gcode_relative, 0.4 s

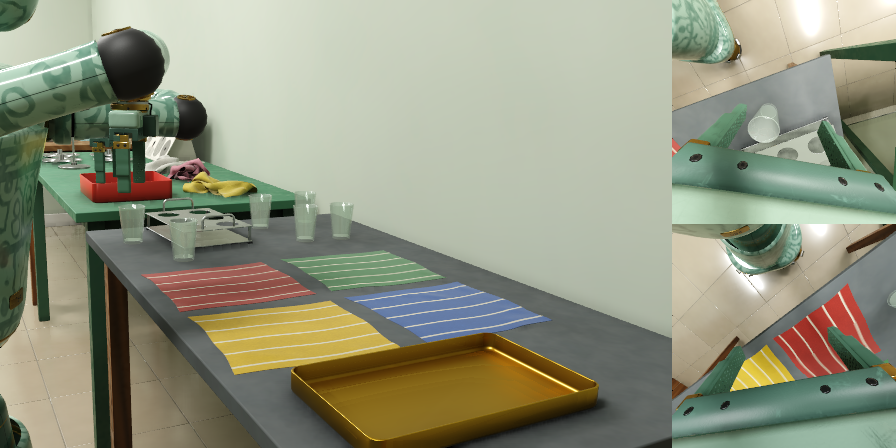R 343 62 218, 0 0 -100, 0 100 0, 110. L 183 562 158, -1 1 -100, 13 99 0, 95. Base. Camera 611 -1193 400, 7 98 -20, 100 -6 3

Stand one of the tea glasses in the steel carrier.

T2 G91 G1 X50.2 Y-25.8 Z-21.1 A0.3 B-0.3 C-5.4 S95.0
